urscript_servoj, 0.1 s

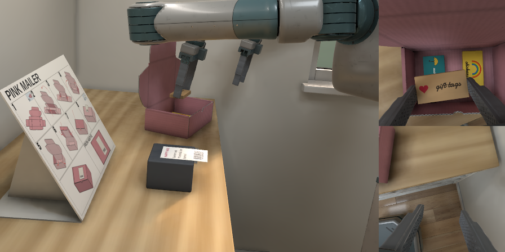R joints 96 27 -105 101 -96 69 -133, 642 -74 133, 17 9 -98, 48 -88 0, 65. L joints 79 45 -83 114 73 -95 102, 588 249 132, 14 11 -98, 57 -82 -1, 89. Torso joints 800. Base. Camera -511 1123 475, 73 -61 -31, -62 -78 8
servoj([1.6732, 0.4632, -1.8398, 1.7597, -1.6728, 1.1984, -2.3190]) # right
rq_move(126) # right
servoj([1.3856, 0.7867, -1.4491, 1.9870, 1.2688, -1.6616, 1.7840]) # left
rq_move(78) # left
set_torso([0.800])
set_base([0.000, 0.000, 0.0000])

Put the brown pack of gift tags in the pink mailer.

servoj([1.6740, 0.4634, -1.8394, 1.7625, -1.6735, 1.1987, -2.3166]) # right
servoj([1.3759, 0.7286, -1.4576, 1.9052, 1.2385, -1.6188, 1.6579]) # left
rq_move(98) # left
set_base([0.000, 0.000, -0.0003])
